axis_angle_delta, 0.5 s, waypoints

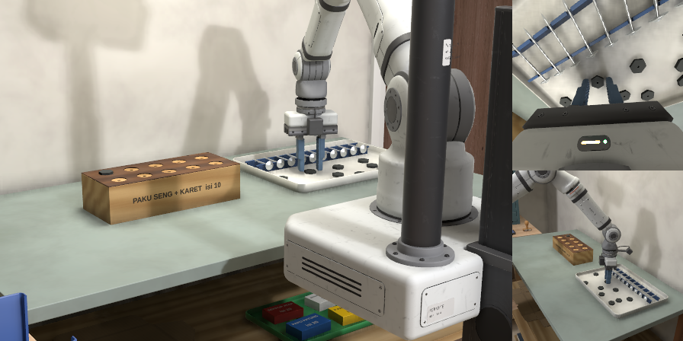R 616 -230 22, -1 0 -100, -41 -91 0, 31. Base. Camera -813 948 506, 78 -56 -26, -58 -81 0

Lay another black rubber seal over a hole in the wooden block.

position: 0.0 0.0 -0.4; rotation: -0.37 -0.93 0.02 0.5; gripper: 1.7
base: 0.0 0.0 0.0
